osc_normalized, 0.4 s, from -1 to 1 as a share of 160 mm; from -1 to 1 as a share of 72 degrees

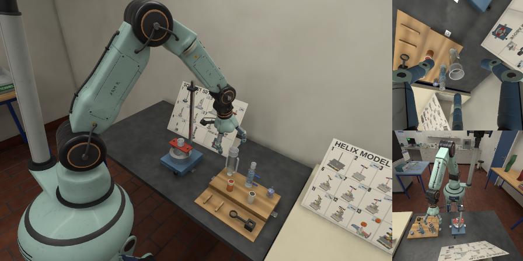R 485 -170 942, 24 -8 -97, 97 7 23, 99, tips 0 -58 147, 50 29 147, -50 29 147. Base. Camera -209 -571 1551, 63 52 -58, 67 -74 5

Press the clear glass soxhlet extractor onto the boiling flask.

[0.104, -0.117, -0.061, 0.062, 0.168, -0.004, -0.41, 0.000, 0.000, 0.000, 0.000, 0.000, 0.000, 0.000, 0.000, 0.000, 0.000, 0.000, 0.000]
